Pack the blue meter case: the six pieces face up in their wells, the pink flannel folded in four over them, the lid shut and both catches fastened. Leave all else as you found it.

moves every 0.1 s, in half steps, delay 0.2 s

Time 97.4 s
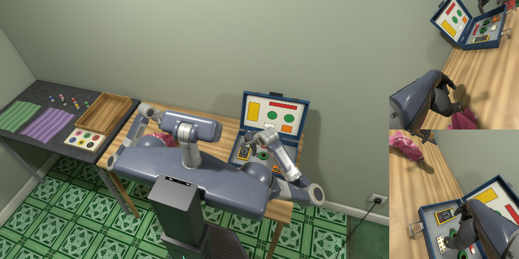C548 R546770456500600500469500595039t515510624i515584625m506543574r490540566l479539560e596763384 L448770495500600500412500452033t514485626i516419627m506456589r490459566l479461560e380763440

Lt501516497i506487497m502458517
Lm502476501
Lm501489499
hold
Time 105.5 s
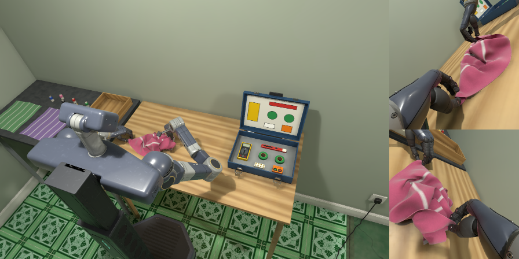C548 R437802511500600500449500586000t515541626i525553626m506554626r490540566l479539560e494768427 L368808519529594519422534448009t515466624i524441625m506442625r490459566l478461560e341796429

Rt501511497m500495498 Lt500496500i500505500m500504500
Rt502524492i497490496m499491494r500501498l500501498 Lt500496500i500505500m500504500
Rt504535485i495486493m498486491r500500497l501500497 Lt500496500i500505500m500504500
Rt504538483i494484493m498484490l501500497 Lt500496500i500505499m500504500
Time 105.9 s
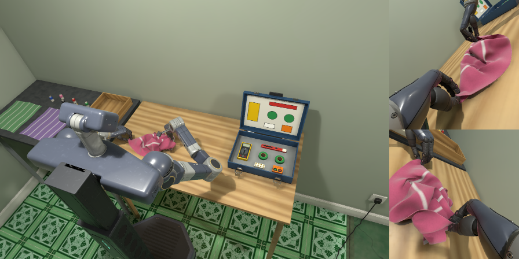C548 R437802511500600500449500586000t515540626i525550626m507552627r490540565l479539559e494768427 L368808519529594519422534448000t515461624i524446626m506447625r490459566l478461560e341796429

Rr500500497l501500497 Lt500495500i500506499m500505500
Rr500500497 Lt500494500
Rr500500497l500500498 Lt500493500
Ri493488494r500500497l500500498 Lt501492497i497505498m500503498
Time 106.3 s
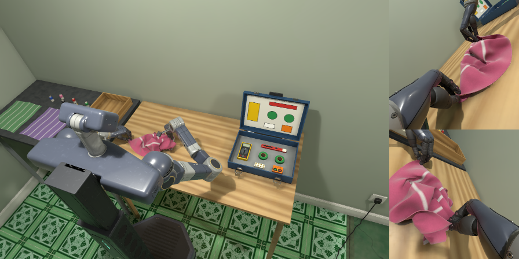C548 R437802511500600500449500586000t513542626i526548625m505552626r491540561l479539555e494768427 L368808519529594519422534448000t515460626i526449626m506452626r490459566l478461560e341796429

Rl500500498 Lt502478492i495511496m499510495r500500497l501500498
Ri493487494r499501498l500501498 Lt504468486i494516493m498515492
Ri495485493r499501498 Lt505465484i494518492m498514491r500500497l501500497
Rl500501499 Lr500500497
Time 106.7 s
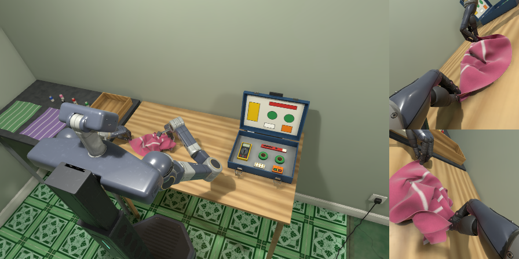C548 R437802511500600500449500586000t513543625i525548625m505552626r490540558l479540553e494768427 L368808519529594519422534448000t515458626i524449626m506454625r490459564l479461558e341796429

Ri494486494r500501499l500501499 Lr500500497l501500497
Ri497484493 Lr500500497
Rr500501499l500501499 Lr500500497l500500498
Rr500501499 Ll500500498
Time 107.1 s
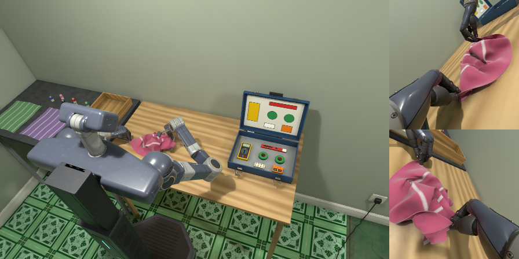C548 R437802511500600500449500586000t512543625i523549625m505552626r490541557l478541552e494768427 L368808519529594519422534448000t516457625i526450626m506455624r490460561l479461555e341796429

Rr500501499 L499498498r500499497l500500498
R503482492503500501500r500502499 L500482496502500499500l500499498
R509458486508502503500 L501460493503500497500e495500509
R516430474513506506500 L501434491502500495500r499499499l500499499e487500516
R521410466516508507500 L502412488504500494500l500499499
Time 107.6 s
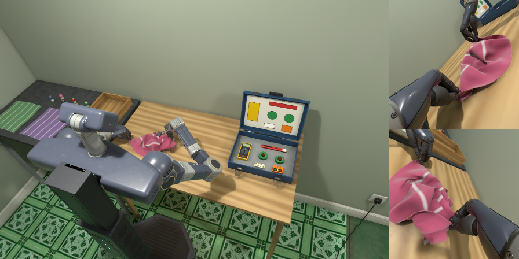C548 R437799510499600502450498586000t512543625i523549625m505552626r490543556l478542551e495768425 L368805519529594519422535448000t516457625i526450626m506455624r490459557l479460552e341796429

R525398460517510506500 L503398486506500493500r500499499
R530394456518510508500e527488465 L502392484505500491500r500499499l500499499
R534394450518510508500e528486463 L501388482505500491500r500499499
R534396445518510508500e526488462 L501388482505500491500
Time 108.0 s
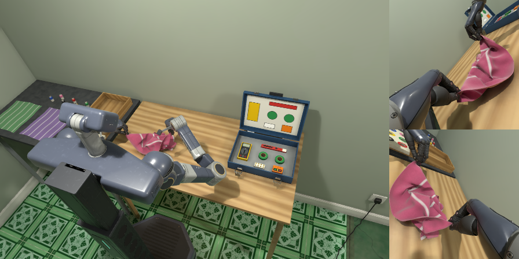C548 R442779503495599515456485588000t512543625i523549625m505552626r490543556l478542551e501767417 L369785517533592523424540449000t516457625i526450626m506455624r490458556l478459551e332794435

R537398442518510508500e523488461 L503390480505500491500
R538400439519508510500e522486457 L504390479505500491500
R539402437519508510500e522484457 L504388479505500491500
R540402439518510508500e522482463 L503388480505500491500
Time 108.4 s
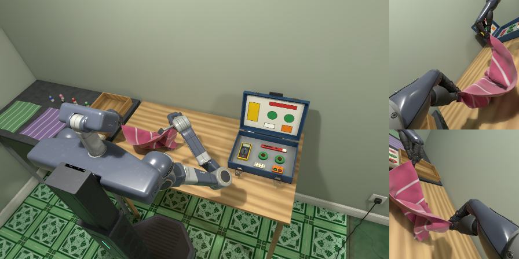C548 R450756492491595530464469588000t513543625i523549625m505552625r490543556l478542551e506764408 L369761513538589526426546451000t516457625i526450626m506455624r490457556l478458551e316787447

R538402439518510508500e522476468 L501388480504500490500
R538402439518510508500e524472464 L503388480504500490500
R537408442518508508500e521470466 L503396481505500491500
R532418446516508509500e516472470 L501408482503500492500
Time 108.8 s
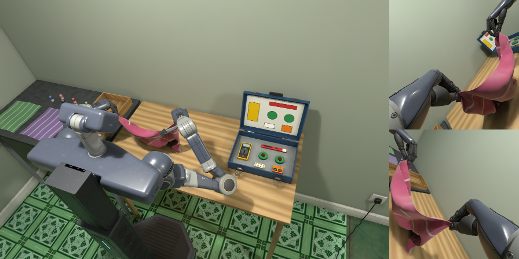C548 R459734479488589544473454585000t513543625i523549625m505551625r490543556l478542551e511759399 L370736509543585529429552453000t516457625i525450626m506455624r490457556l478458551e301772461

R525436460513506506500 L501430487502500495500
R517454472508504503500 L501452491502500495500
R509474486503502503500 L500476496
L499492498
